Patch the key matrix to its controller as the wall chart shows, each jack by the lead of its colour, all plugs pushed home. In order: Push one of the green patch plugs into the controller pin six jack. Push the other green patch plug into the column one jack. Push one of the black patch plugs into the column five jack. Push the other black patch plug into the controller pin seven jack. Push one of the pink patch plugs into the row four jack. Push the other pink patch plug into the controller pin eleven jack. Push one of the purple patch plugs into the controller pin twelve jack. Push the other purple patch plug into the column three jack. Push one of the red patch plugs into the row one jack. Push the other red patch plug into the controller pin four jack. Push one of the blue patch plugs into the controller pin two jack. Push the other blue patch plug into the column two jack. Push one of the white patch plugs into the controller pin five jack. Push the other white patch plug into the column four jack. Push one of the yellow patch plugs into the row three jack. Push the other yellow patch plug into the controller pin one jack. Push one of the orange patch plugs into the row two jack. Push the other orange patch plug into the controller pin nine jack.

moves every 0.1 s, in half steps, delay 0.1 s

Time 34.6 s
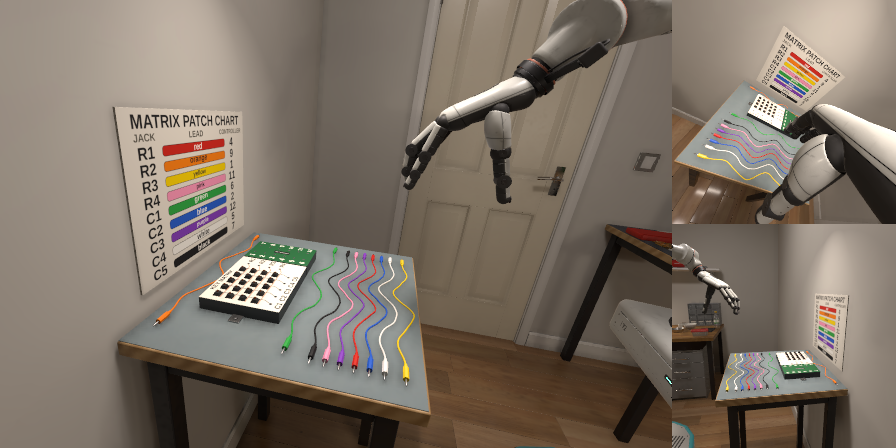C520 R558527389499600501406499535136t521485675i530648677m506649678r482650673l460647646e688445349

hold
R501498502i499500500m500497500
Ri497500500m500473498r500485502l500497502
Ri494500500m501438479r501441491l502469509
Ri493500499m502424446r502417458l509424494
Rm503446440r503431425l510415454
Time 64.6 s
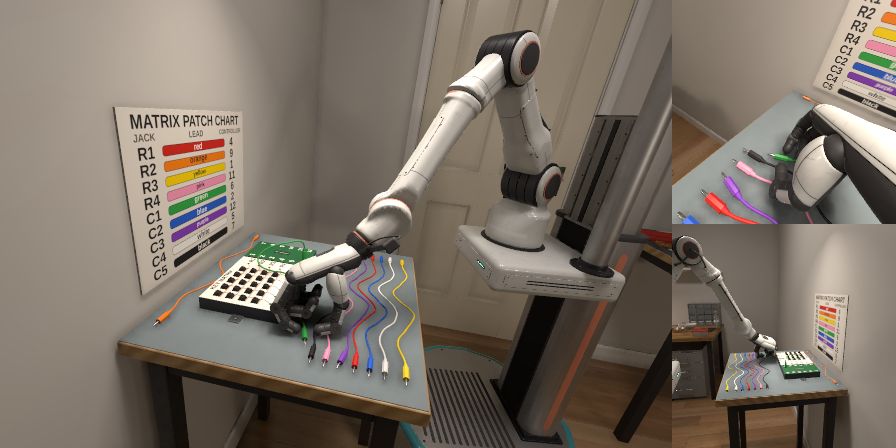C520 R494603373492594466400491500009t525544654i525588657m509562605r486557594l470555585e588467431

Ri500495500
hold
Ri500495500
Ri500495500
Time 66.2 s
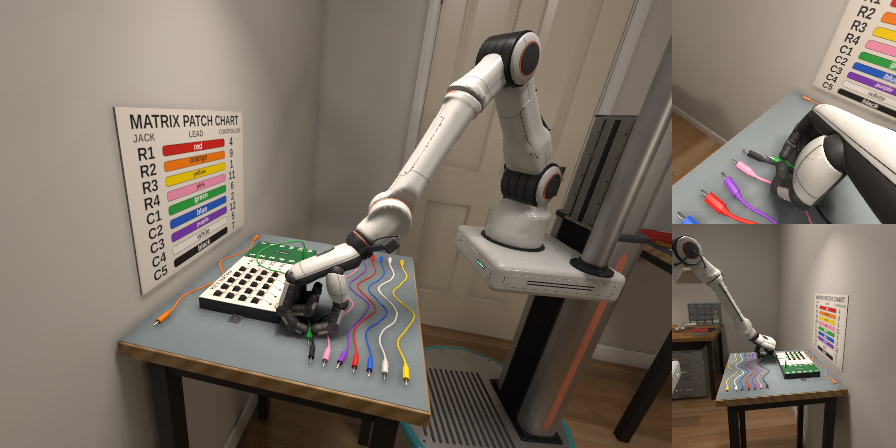C520 R494602373492594466400491500000t525548655i527572656m509561598r486557587l470557579e588467431

R503486501m500500496r500501496l500501497
R501472502m500500496r500501496l500501497
R501466502
R501468502t503526486i506475482m500501497r499501497l500501497
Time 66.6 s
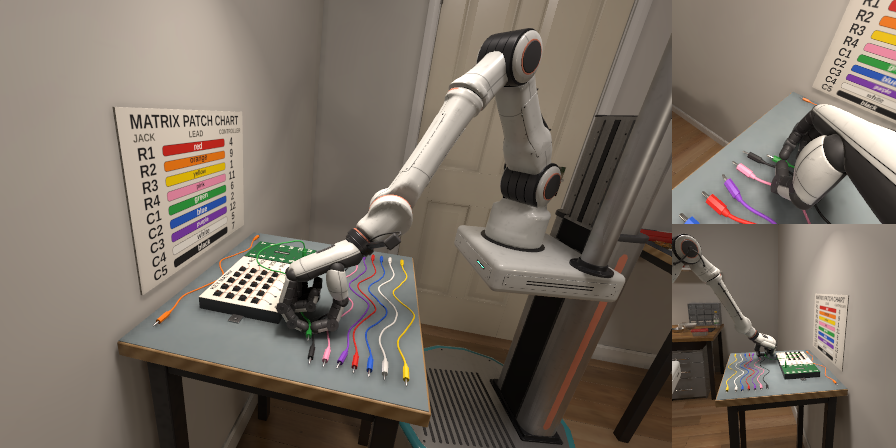C520 R494599373492594466400491500000t525549655i527572657m510561593r486558583l470558575e591464433

R503480501
Ri506475481m500502498r499502498l500501498
hold
R501498502i506476481m500502498r500502499
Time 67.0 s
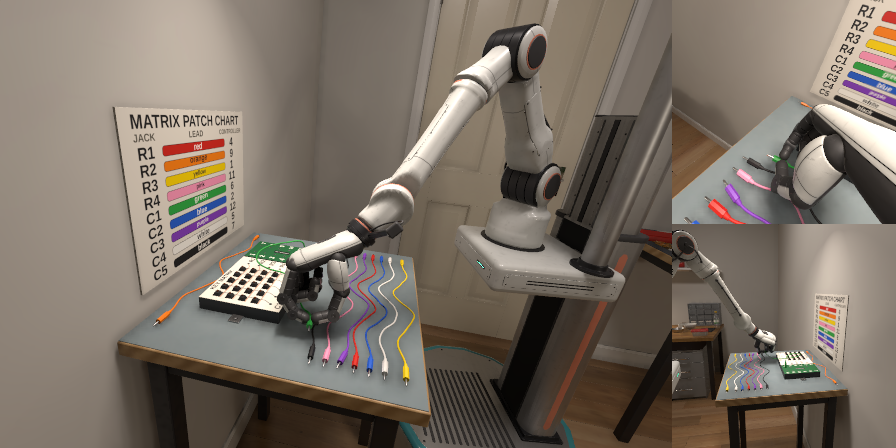C520 R494596373492594466400491500000t525549655i527572658m510564590r486560580l469559572e592463433

Rt502524487i505478483r500502499
Rt501520490i504481487m500501497r500502498l500501498
Rt500515493i503485490m500501497r500501497
Rt501513494i503487491m500500499r499501498
Rr499501500l500500501
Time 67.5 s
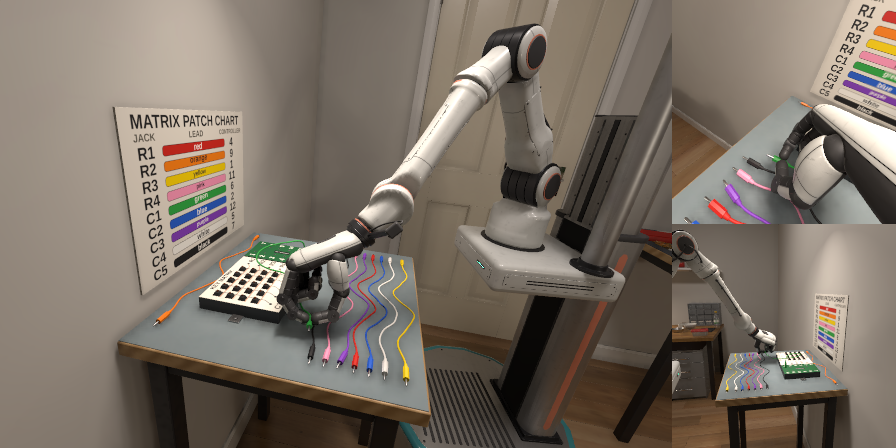C520 R494596373492594466400491500000t525549655i527572658m510565587r486561578l468560570e592463433

R501494502m500499502
R499486503503498505500
R496472505507496512500
R494454506513494520500
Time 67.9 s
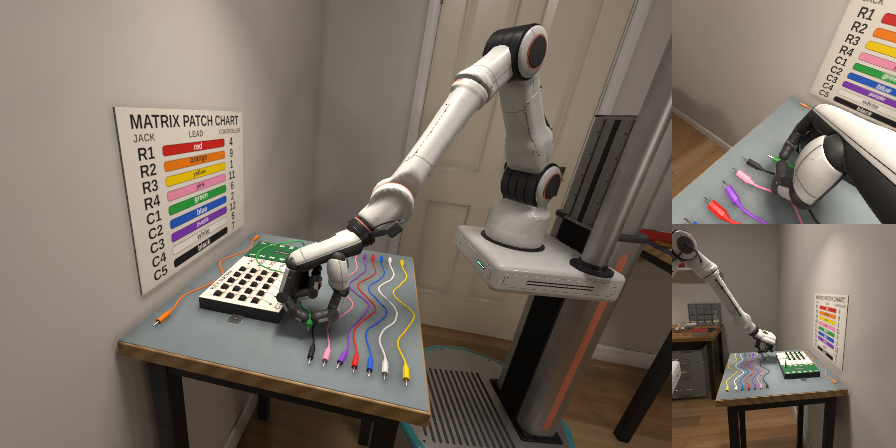C520 R493593373488594468401487498000t525549655i527572658m510564588r485562579l468560571e594462434

R490436508520494528500
R488428511525494532500t501514493i503486490l501499501
R485426511528494535500t501517492i504484489
R483430510535496533500t501519491i504482487
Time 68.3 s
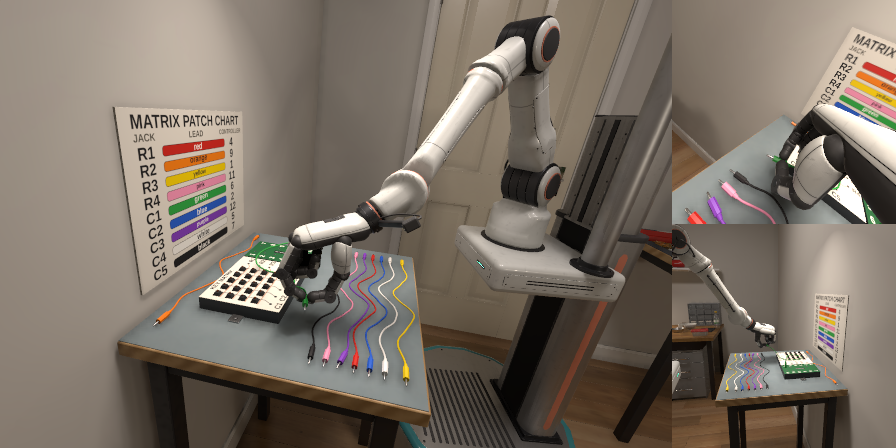C520 R490580375470594481406468491000t525549655i527572658m510564588r485562579l468560572e601457435

R485438511536500528500t502522489i505479485r500499500
R484446509537502525500t502524487i505477483
R483450507539504521500t503526486i506476481
R483456507541506516500
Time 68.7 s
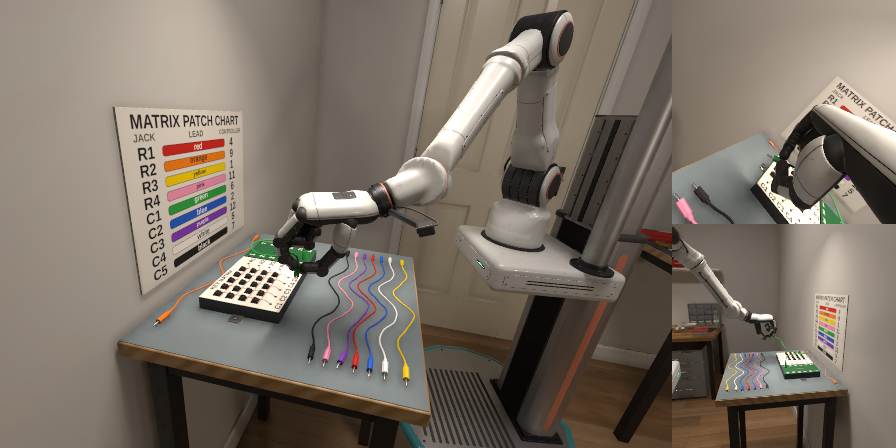C520 R484565379450586510414453479000t525549655i527572658m510564588r485561579l468559572e605456433

R482460508542510513500
R481466506544512510500
R479470507546514504500
R477476508547518499500
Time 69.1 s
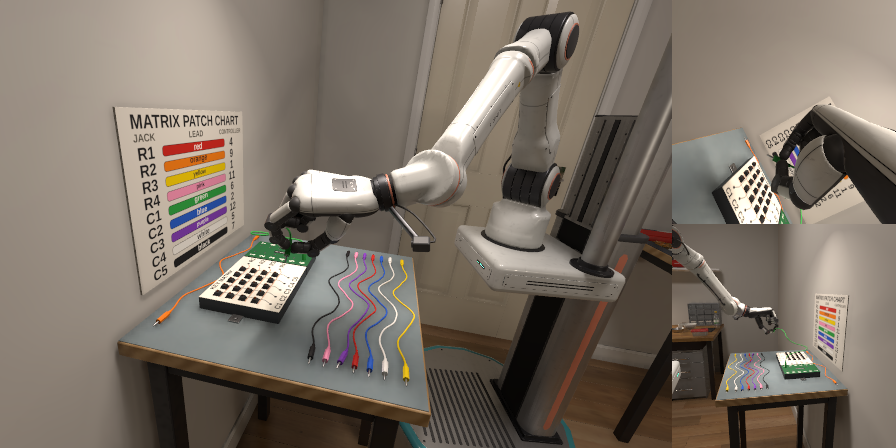C520 R480557382448574542415456471000t525549655i527572658m510564588r485561579l468559572e603460426

R476482506549520493500
R476488506548522487500
R474496507544522480500
R475506509537520477500
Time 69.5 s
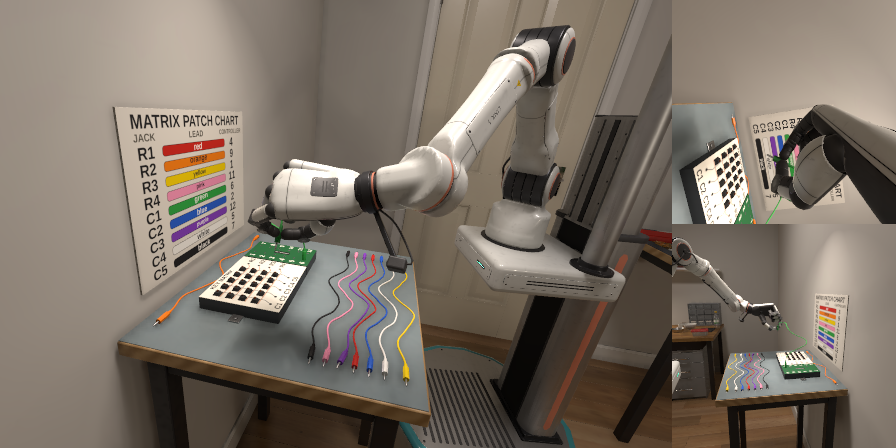C520 R475554385464559572407476473000t525549655i527572658m510564588r485561579l468559572e594471415

R478516510532516475500
R484530509523512480500
R491540505514508488500
R497548504506502494500
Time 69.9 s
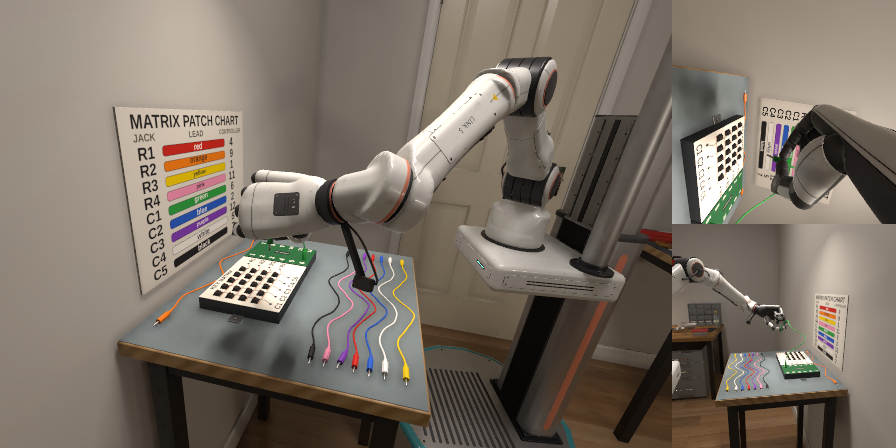C520 R472560388481549585402496481000t525549655i527572658m510564588r485561579l468559572e586486408

R499552503t502522488i505479484r500501499l501500499
R502554503t501518491i504483487m500501498r500502498l500501498
R502556503t501513494i503487491
R503556501m500500499r500500499l501500500
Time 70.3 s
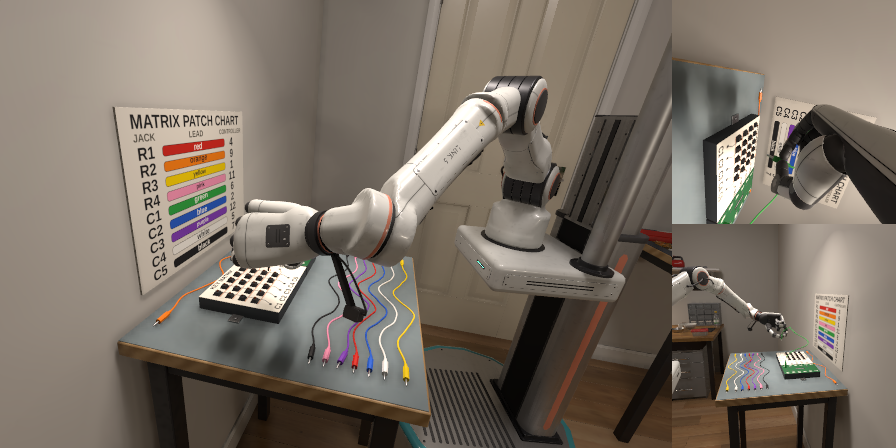C520 R472571388481548586402497481000t525549655i527572658m510565587r485562578l468560571e583492406

R503554501m500500501r500499501
R503548501
R501540502
R502528503
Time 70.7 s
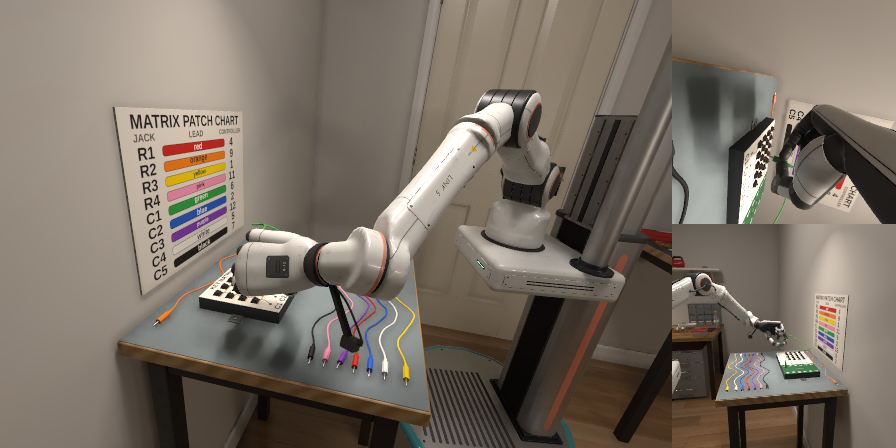C520 R472583388481548586402497480000t525549655i527572658m510565588r486561579l469560571e581498404

R502514503
hold
R503500501m500499501l501500501
hold
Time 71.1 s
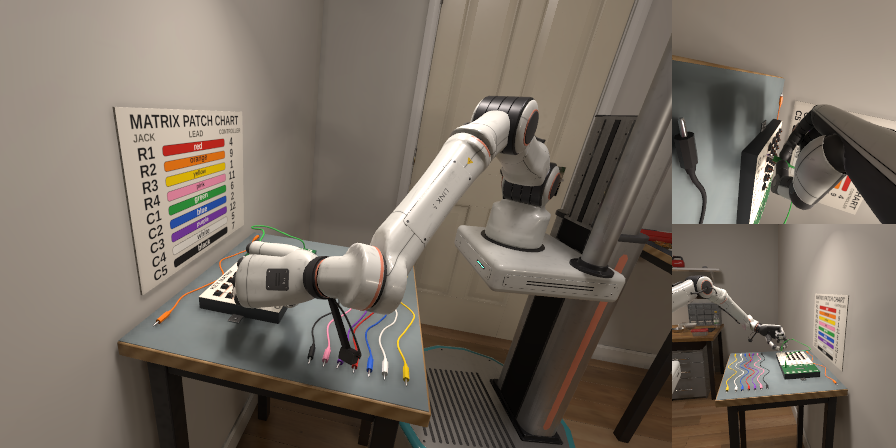C520 R472586388481548585402497480000t525549655i527572658m510564588r486561579l469560572e581499404

hold
R502492503497506499500
R504484507493510499500
R506478510488516500500
R507472512486520499500
